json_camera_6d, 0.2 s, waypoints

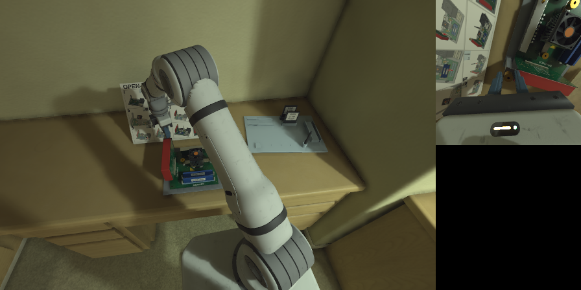R -231 -56 872, 1 64 77, 51 66 -55, 26. Camera 778, 0 -64 -77
{"arm": {"position": [-0.231, -0.056, 0.872], "rotation": [0.861, -0.395, 0.319, 0.508, 0.663, -0.549], "gripper": 0.026}}

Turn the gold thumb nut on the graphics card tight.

{"arm": {"position": [-0.231, -0.056, 0.873], "rotation": [0.137, -0.765, 0.630, 0.991, 0.102, -0.091], "gripper": 0.026}}
